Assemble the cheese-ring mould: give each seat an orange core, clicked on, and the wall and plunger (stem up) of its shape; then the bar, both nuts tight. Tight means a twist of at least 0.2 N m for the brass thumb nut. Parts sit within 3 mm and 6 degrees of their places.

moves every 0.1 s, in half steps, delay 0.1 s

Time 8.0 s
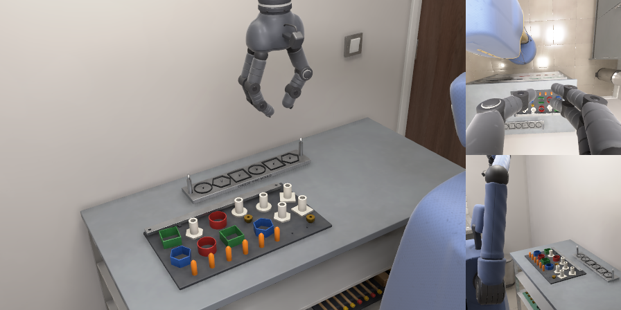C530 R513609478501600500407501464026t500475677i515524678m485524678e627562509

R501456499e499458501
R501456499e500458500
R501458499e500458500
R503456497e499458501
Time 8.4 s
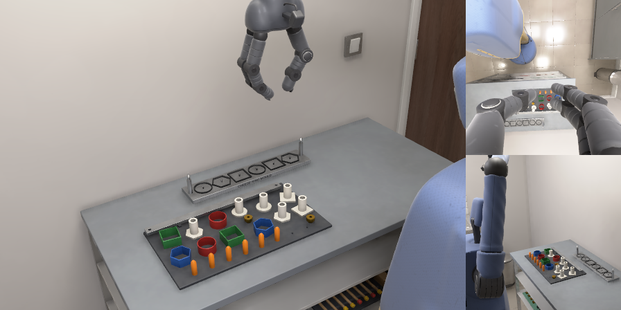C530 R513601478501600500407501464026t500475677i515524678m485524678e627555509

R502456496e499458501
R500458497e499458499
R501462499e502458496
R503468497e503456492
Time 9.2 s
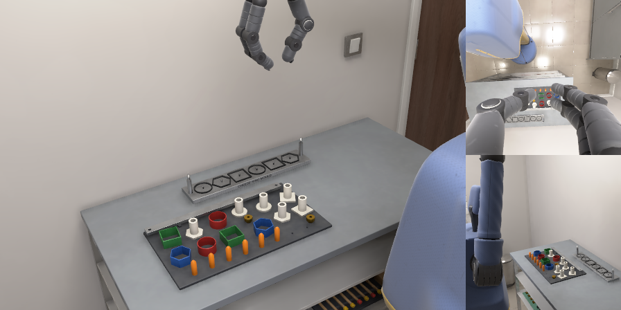C530 R513587478501600500407501464026t500475677i515524678m485524678e628539508

hold
R503498497
hold
hold
B500501500
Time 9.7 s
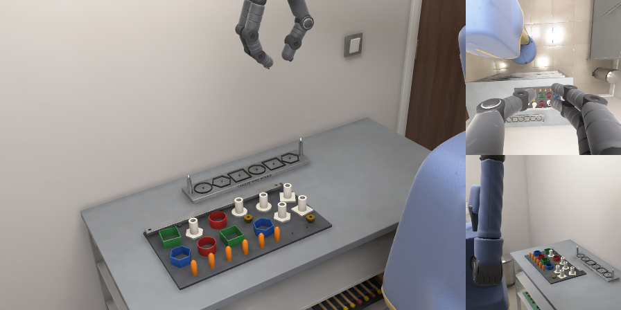C530 R513586478501600500407501464026t500475677i515524678m485524678e628538508

B499507500
B497517500
B496527499
B494537499
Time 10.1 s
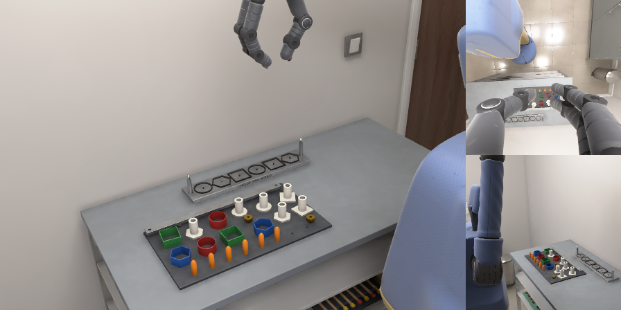C530 R511586477500600500407500464026t500475677i515524678m485524678e625538506

B493546499
B492553499
B491559499
B490563499
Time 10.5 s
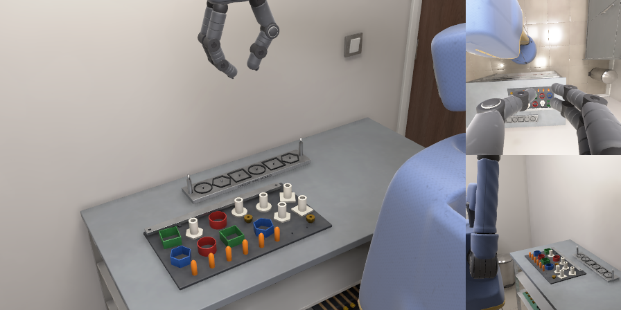C530 R491586465501600500407501464026t500475677i515524678m485524678e603538493

B490565499
B490565498
B491563498
B491561499
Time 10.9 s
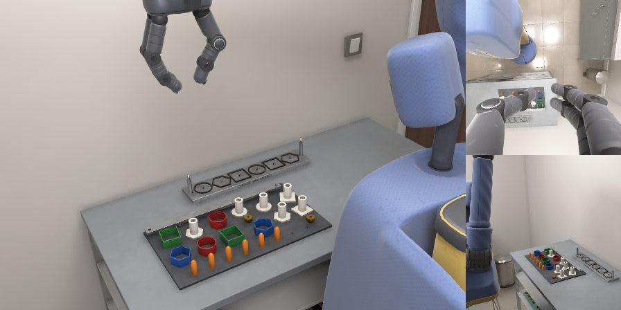C530 R466586452501600500406501465026t500475677i515524678m485524678e579538480

B492555499
B493548499
B494540499
B495531500
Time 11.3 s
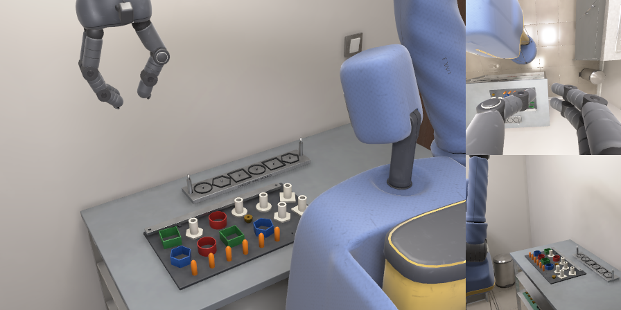C530 R446586441501600500406501465026t500475677i515524678m485524678e561538469

B496520500
B498510500
hold
hold
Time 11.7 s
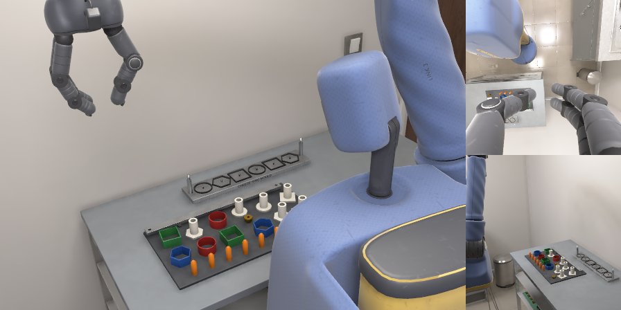C530 R440586437501600501406501465026t500475677i515524678m485524678e556538467

hold
hold
E499501
E486513
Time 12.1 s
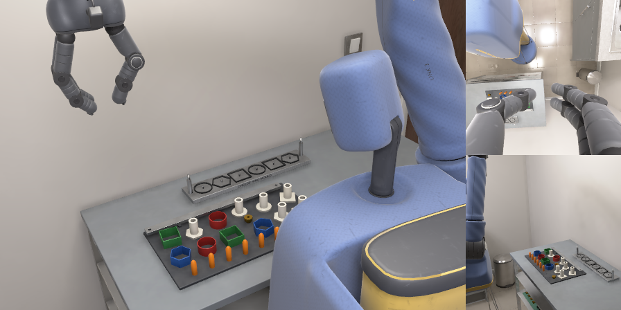C530 R440586438501600500406501465026t500475677i515524678m485524678e555538466

R504496499 E459538
E429565
E411582
E415578
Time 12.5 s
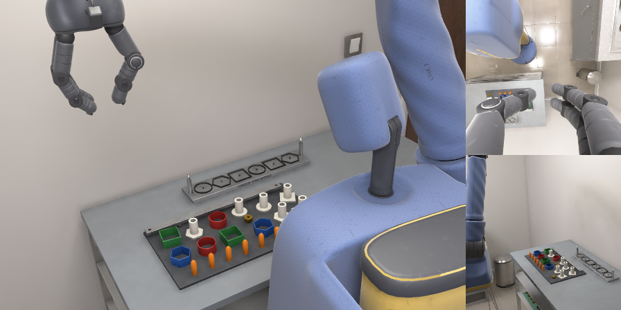C530 R440586438501600500406501465026t500475677i515524678m485524678e556538467

E440555
hold
hold
hold
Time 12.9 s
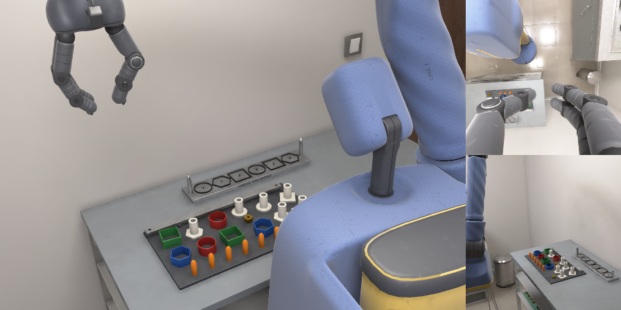C530 R440586438501600500406501465026t500475677i515524678m485524678e556538467

hold
hold
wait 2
R501500498500502500500
R502502501498504499500
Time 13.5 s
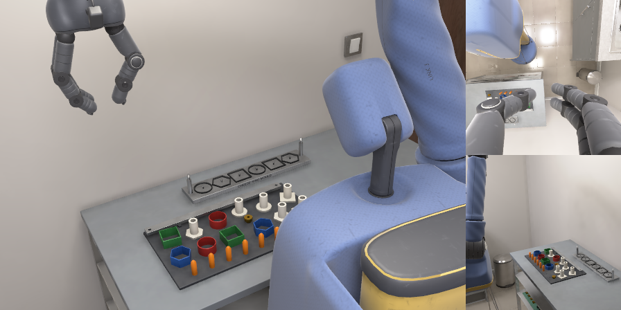C530 R440586438501600500406501466026t500475677i515524678m485524678e555538467

R501504503494510500500
R501506507490518498500
R502508512488524497500
R501512513484530498500
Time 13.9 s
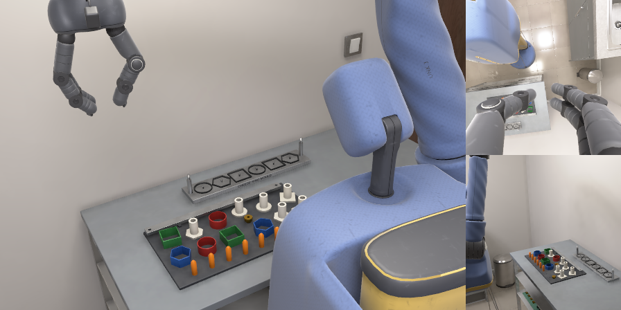C530 R440588440502600494403500477026t500475677i515524678m485524678e556538471

R500516517480536496500
R497520523478542495500
R492526529477548493500e523500555
R490528535475554492500
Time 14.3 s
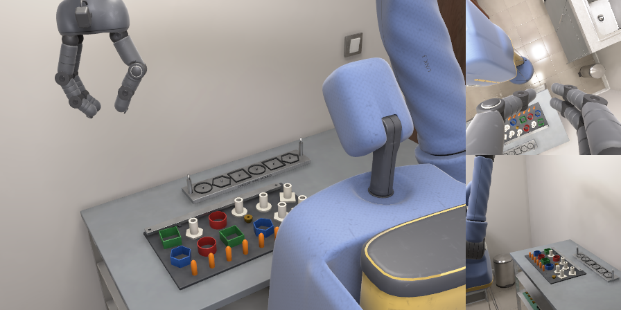C530 R439592443502598480400502503026t500475677i515524678m485524678e559539479

R490532541474558489500
R488540551472564489500
R484548560473568487500e532512580
R484556567474572483500e536516586
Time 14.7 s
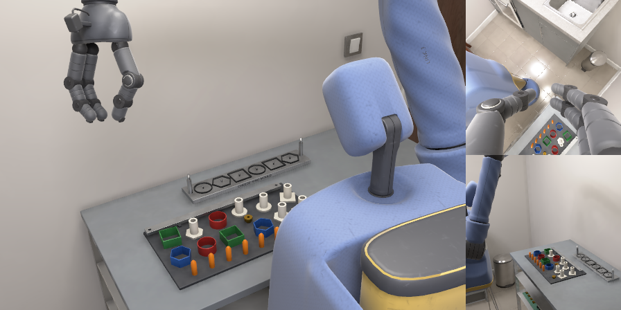C530 R436601455496591459415518550026t500475677i515524678m485524678e565541498

R486566576475576481500
R488578588476578479500
R491588596477580478500e539532591
R498602601478582474500e541538596
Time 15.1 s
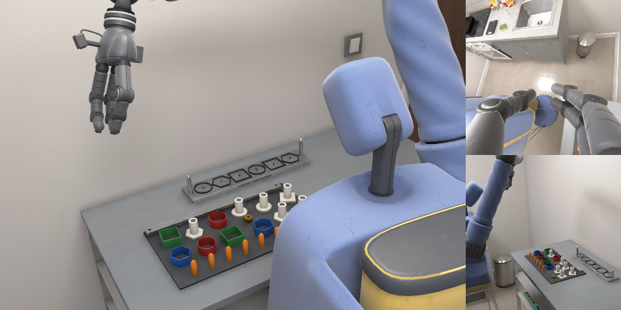C530 R433618473483584449460542581026t500475677i515524678m485524678e573547517

R508614607481582473500e541540590
R520626611484580470500e543542586
R532636612489580470500e542546584
R546644609491578468500e542548582
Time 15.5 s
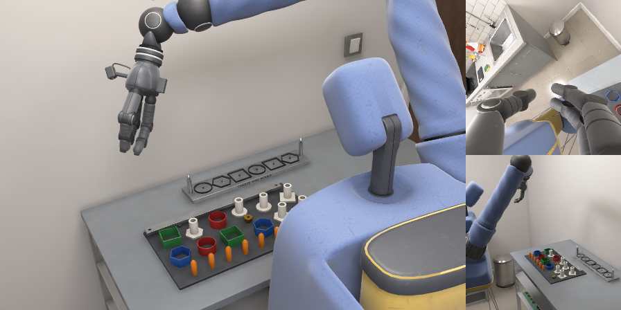C530 R437645498471582451521555581026t500475677i515524678m485524678e581557537

R561648605494576467500e542550577
R575650602496572466500e540552572
R587652595501568466500e539556568
R597646585503564467500e537556563
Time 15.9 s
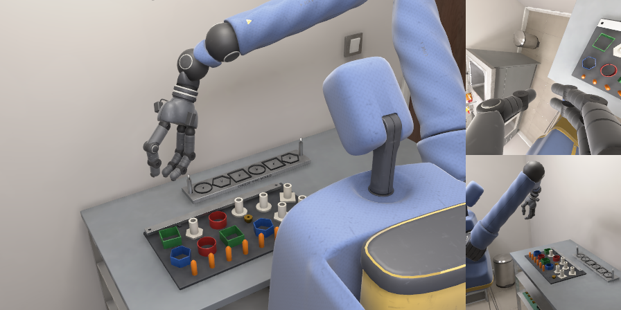C530 R450673518468587462566549557026t500475677i515524678m485524678e589566551

R607640576505560465500e537556558
R615630568509556467500e535554551
R616622560510550470500e533552546
R615608551511544472500e530550542
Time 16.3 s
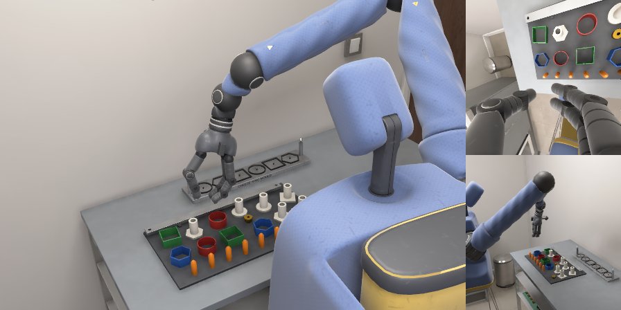C530 R477707537477595479594527518026t500475677i515524678m485524678e600582567

R613596541513538473500e525548538
R607584535512534475500e523544533
R599570527512530477500e521540528
R591558522512524481500e519536523
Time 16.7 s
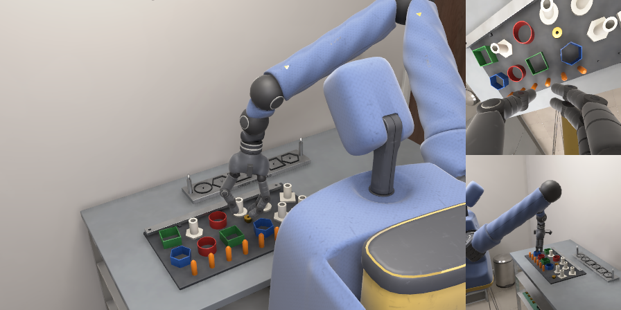C530 R500725546489599491599511494026t500475677i515524678m485524678e607592575

R578548516511520483500e515532521
R566536514510516487500e511528515
R550528509509512489500e507524514
R536518506506508491500
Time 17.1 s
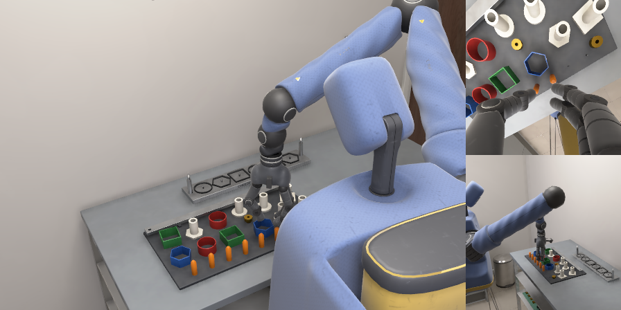C530 R514734549496600498598503483026t500475677i515524678m485524678e610597578

R523510503503506493500
hold
hold
R499498497
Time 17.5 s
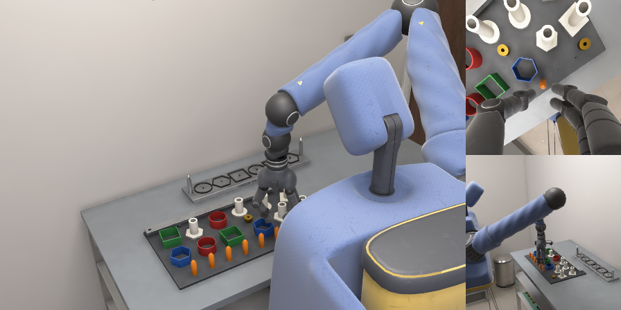C530 R519736550500600500598500479026t500475677i515524678m485524678e610599579

hold
hold
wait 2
R495496496
hold
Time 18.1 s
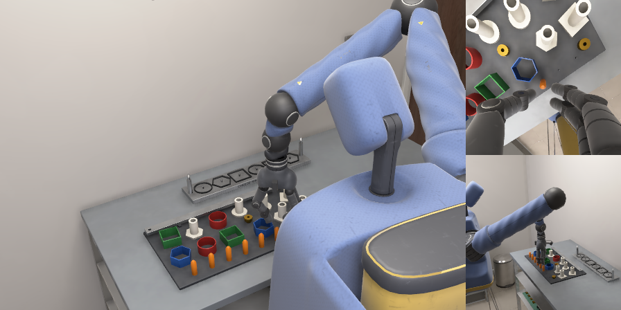C530 R519736550500600500598500479026t500475677i515524678m485524678e610598579

hold
hold
R499498497502486501500
R501500498502474501500
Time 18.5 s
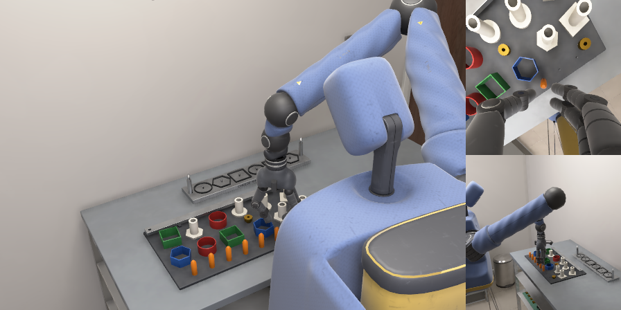C530 R518736550500600500599500483026t500475677i515524678m485524678e610598579

R501500498500470500500
R499500497500468500500
R499498497500466500500
R499498497500468500500
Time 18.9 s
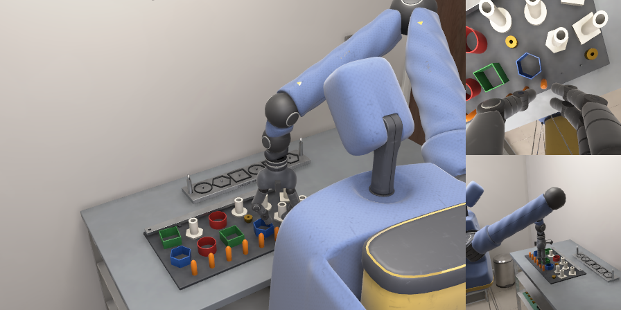C530 R519736550500600500600500504026t500475677i515524678m485524678e610598579

R501498498502468501500
R501500498502468501500e501496498
R499500497500468500500
R499498497500468500500
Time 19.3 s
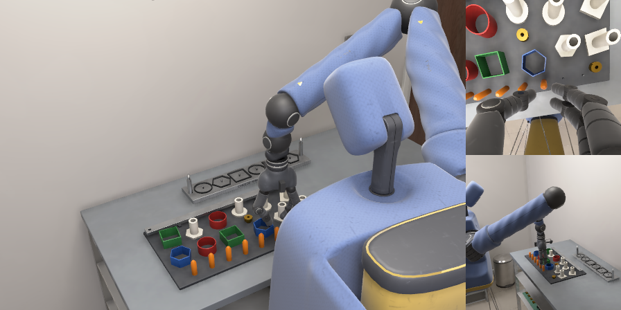C530 R519737550500600500595500530026t500475677i515524678m485524678e610597578

R499498497500468500500
R501498498500468500500
R501500498502468501500
R499500497502468501500e499496497
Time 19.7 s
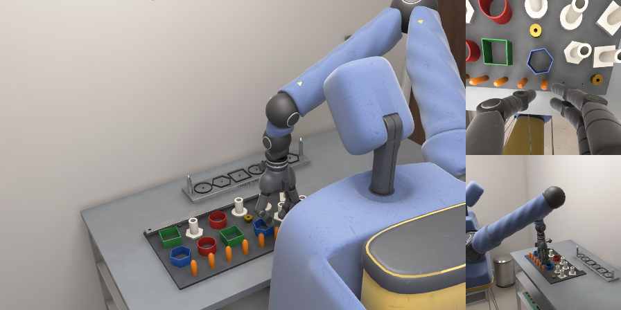C530 R519737550500600500587500550026t500475677i515524678m485524678e610597578

R499498497501468498500
R499498497501468498500
R499500497500468500500
R501500498500468500500
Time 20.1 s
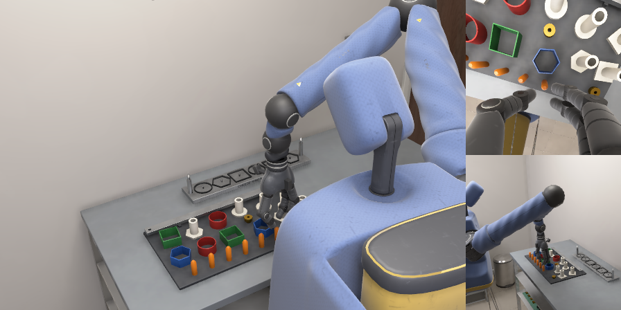C530 R519737550500600500570500572026t500475677i515524678m485524678e609596577

R501500498500466500500
R502500496502468501500
R505504498502480501500e507502499
R508508497500492500500
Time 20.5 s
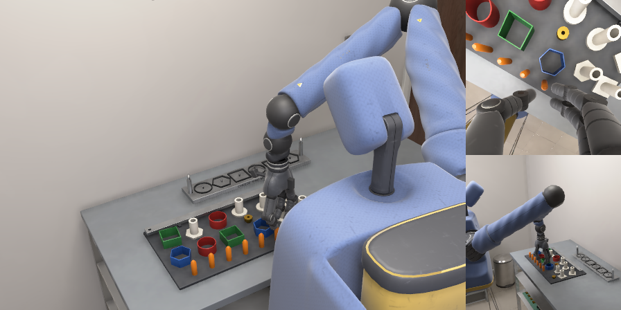C530 R520738550500600501553499585026t500475677i515524678m485524678e609596577

hold
R501500498
hold
hold
R499508497
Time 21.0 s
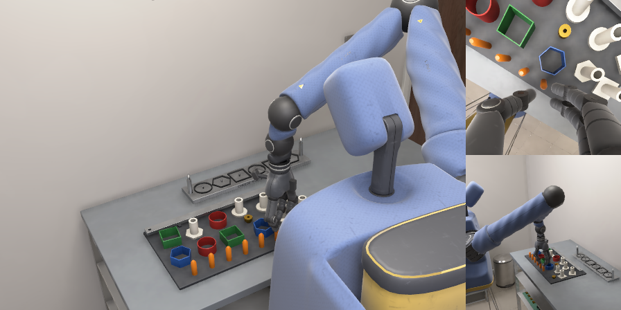C530 R521739550500600500552500585026t500475677i515524678m485524678e610596577

R501520498
R501530498
R499536497500502500500t500504500i500495500m500495500
R499530497t500505500
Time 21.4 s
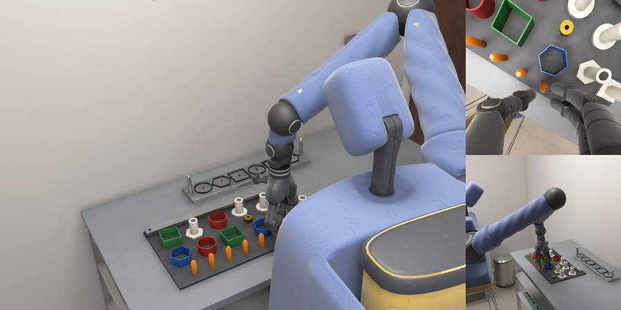C530 R521744550500600500553500585026t500475677i515524678m485524678e609599579

R499520497t500505500i500495500m500495500e493514508
R499508497t500505500i500494500m500494500
Rt500505500i500495500m500495500
Rt500505500i500494500m500494500
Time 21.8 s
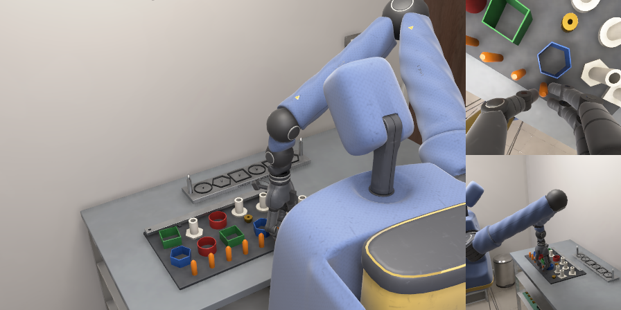C530 R521748550500600500553500585012t500482677i515516678m485516678e606602581

Rt500505500i500494500m500494500
Rt500499500i500499500m500494500
Ri500500499m500494500
R499500497t500507497i500493497m500496498
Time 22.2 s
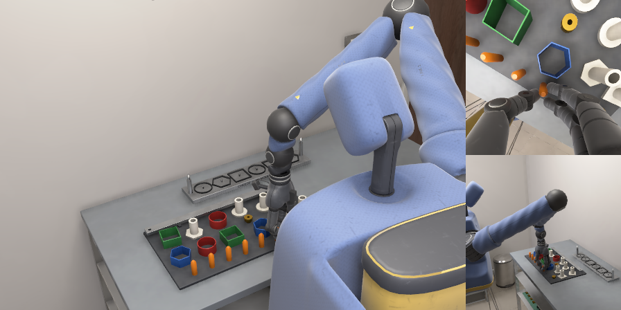C530 R521748550500600500553500585008t500482677i515515679m485510678e606602581

Rt500520492i500484494m500489494
Rt500529486i500477490m500483490
Rt500529485i500473488m500483491
Rt500526486i500470486
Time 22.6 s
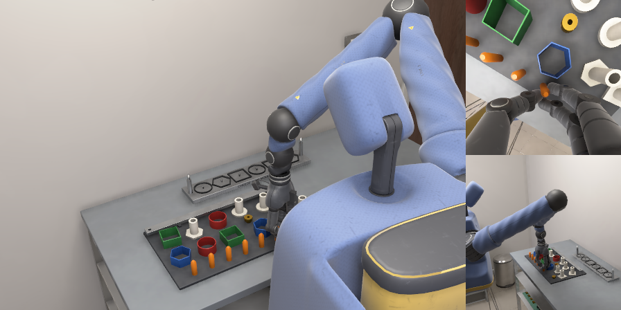C530 R521748550500600500553500585000t500489675i515517679m485499673e606602581

hold
R499496497
R499482497
R500466500
R501446507500508500500
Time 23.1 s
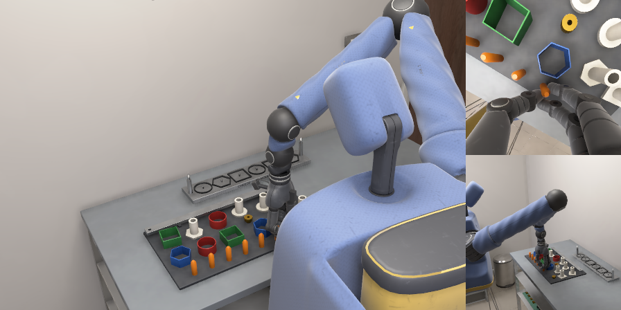C530 R521746550500600500553500585000t500489675i515517679m485499673e608600580

R504436521501520498500
R507442548501528498500e540472482
R509456568503534499500e541484489
R513472581503538499500e538498496
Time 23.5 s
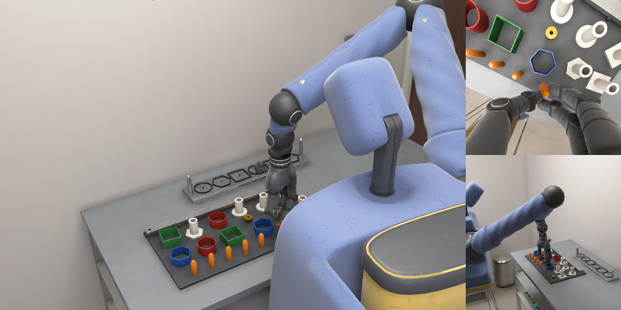C530 R522734558500600501566499575000t500489675i515517679m485499673e616594576

R513484585503540499500t500524487i500469485e530508501
R512492587503542497500e524510505
R512494587503546497500e514516508
R513496585503548497500e511520511
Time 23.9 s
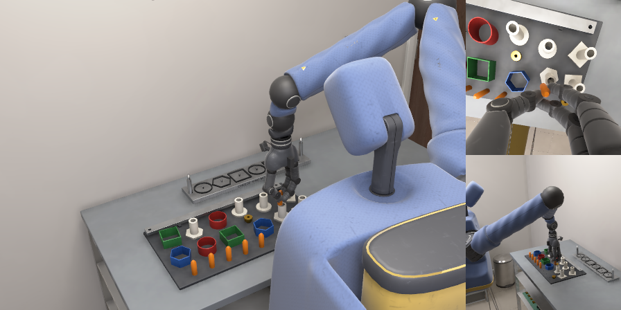C530 R524731574501600502583498555000t500489675i515517679m485499673e621595576

R513498585503550497500e506518511
R513498585503550497500e500518511
R513498585503550497500e500520511
R512498587504552495500e493522512
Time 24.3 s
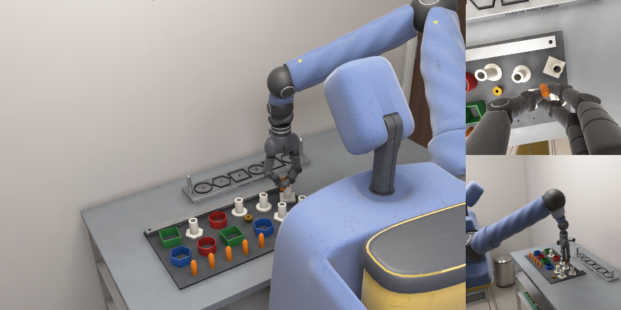C530 R527731593504600502598496521000t500489675i515517679m485499673e623599578

R512498587504552495500e488522513
R512498587503552497500e485524516
R512500587502552496500e482526517
R513502585502552496500
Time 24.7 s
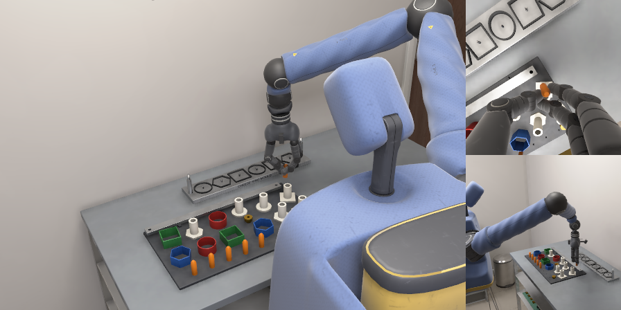C530 R531731615507600500597493478000t500489675i515517679m485499673e620604581

R513506585502550496500
R513506585502548496500i500468484
R513508585502546496500
R513506585502544496500
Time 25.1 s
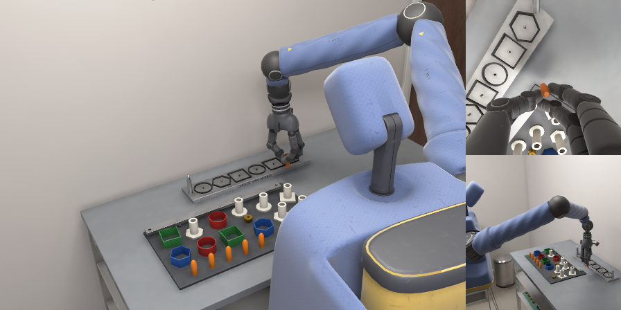C530 R533733632509600497584491447000t500489675i515516679m485499673e616609584

R513508585502542496500
R513506585502540496500e450538517
R513508585502536496500e445538514
R511508580501532498500e445542514
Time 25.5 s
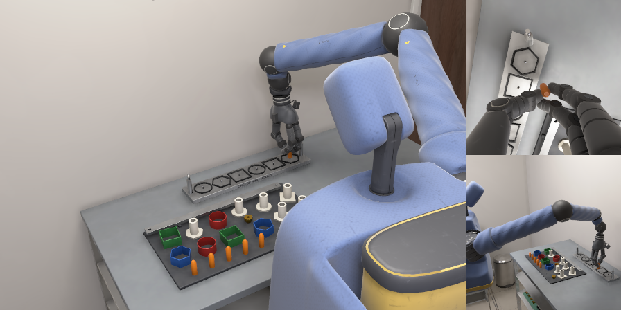C530 R536735651510599493563489423000t500489675i515516679m485499673e608617588

R511514569501526498500
R506520543503514499500
R502522516503504499500
R502512501t500523488
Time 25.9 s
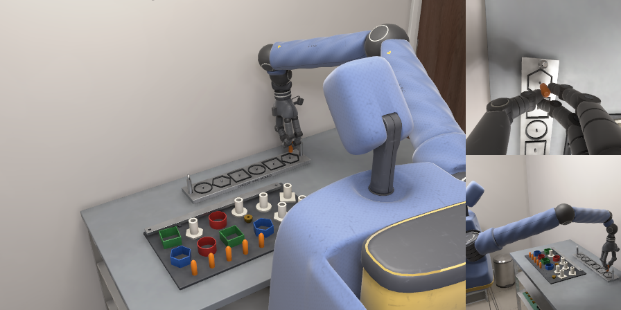C530 R538739666509599491547488413000t500489675i515516679m485499673e599625590

R501502498
hold
hold
R497500497
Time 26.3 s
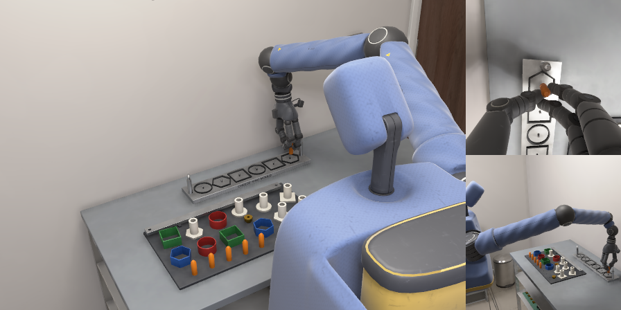C530 R539740667510599492547488413000t500489675i515516679m485499673e599626590

R495504496503500497500
R493506495
R491506494502500496500
R493504495i500467483
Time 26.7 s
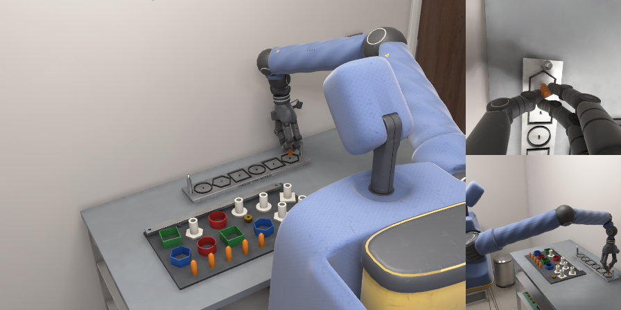C530 R538742666511599493547488412000t500489675i515516679m485499673e597626591

R497502497501500498500
R499502497
R499504497
R499508497
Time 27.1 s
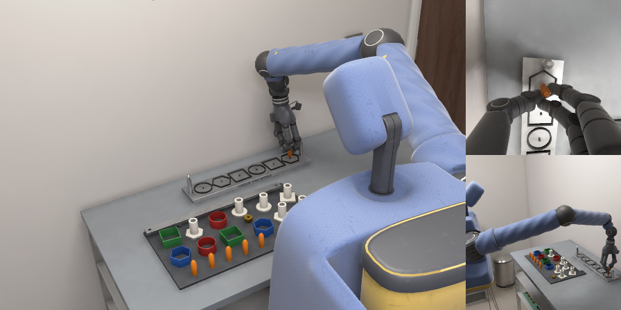C530 R538744666512599493547488412000t500489675i515516679m485499673e596627591

R499508497
R499508497
R499508497
R499510497
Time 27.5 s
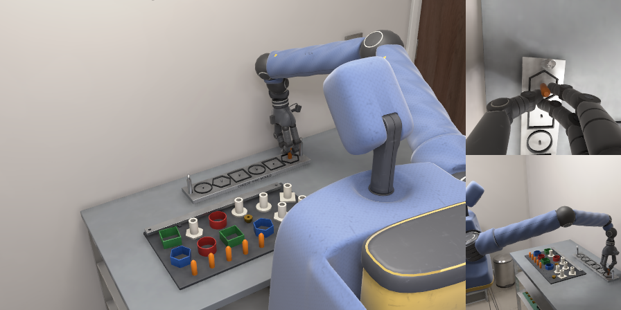C530 R537746666512599493547488412000t500489675i515516679m485499673e596628591

R499510497
R499514497
R501520498
R500522496t500522489
